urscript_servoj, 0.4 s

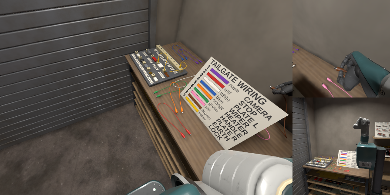R joints 114 121 -114 65 92 -35 32, 230 -816 1046, 54 10 -84, 19 -98 0, 1, tips 17 35 106, 19 57 109, 6 45 62, -10 43 55, -22 42 50. Torso joints 822. Base. Head -25 52. Camera 118 -40 1537, 56 -26 -79, -42 -91 0
servoj([1.9822, 2.1107, -1.9850, 1.1401, 1.6043, -0.6079, 0.5498])
rq_move(252)
set_thumb([0.017, 0.035, 0.106])
set_index([0.019, 0.057, 0.109])
set_middle([0.006, 0.045, 0.062])
set_ring([-0.010, 0.043, 0.055])
set_little([-0.022, 0.042, 0.050])
set_torso([0.822])
set_base([0.000, 0.000, 0.0000])
set_head([-0.4368, 0.9058])

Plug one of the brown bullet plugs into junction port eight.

servoj([1.9904, 2.1103, -1.9998, 1.1345, 1.6094, -0.6003, 0.5432])
rq_move(254)
set_thumb([0.019, 0.044, 0.102])
set_index([0.021, 0.047, 0.103])
set_middle([0.006, 0.046, 0.062])
set_ring([-0.010, 0.043, 0.056])
set_little([-0.022, 0.041, 0.051])
set_torso([0.864])
set_base([0.000, 0.000, -0.0002])
set_head([-0.4357, 0.9059])
